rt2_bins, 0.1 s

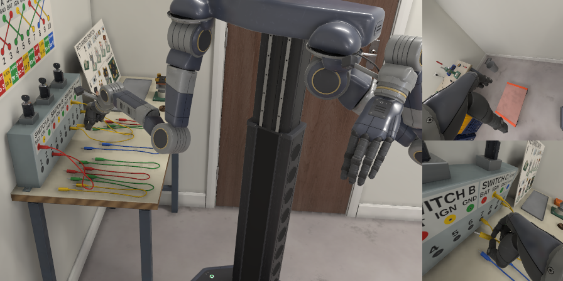R 140 -634 79, 31 -24 -92, -60 -80 1, 0, tips 17 37 106, 19 53 108, 7 45 63, -10 43 56, -22 42 51. L 265 367 406, 0 0 -100, -100 0 0, 96, tips 15 12 123, 21 -106 124, 4 -106 125, -13 -107 122, -28 -104 102. Base. Camera 1074 550 885, -72 -48 -50, -58 81 5

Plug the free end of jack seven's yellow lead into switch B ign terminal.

0 133 131 134 128 128 119 255 128 129 127 128 127 127 128 128 128 128 128 128 128 128 128 128 128 128 128 128 128 0 128 128 128 128 128 128 128 128 128 128 128 128 128 128 128 128 128 128
